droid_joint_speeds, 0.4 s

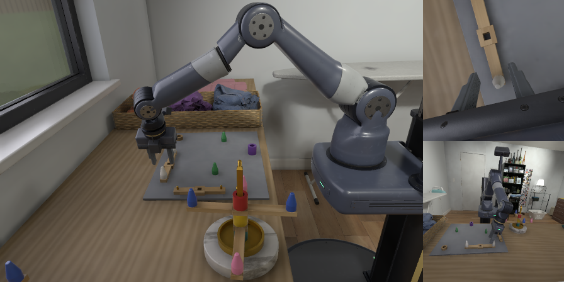R joints -6 60 56 -20 67 -76, 647 -8 75, 1 -31 -95, -100 -1 0, 46. Torso joints 479. Camera 421 775 524, 8 -89 -44, -100 -6 -5

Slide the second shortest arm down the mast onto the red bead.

[0.25, 0.01, 0.03, 0.09, -0.13, -0.25, 0.58, 0.000]
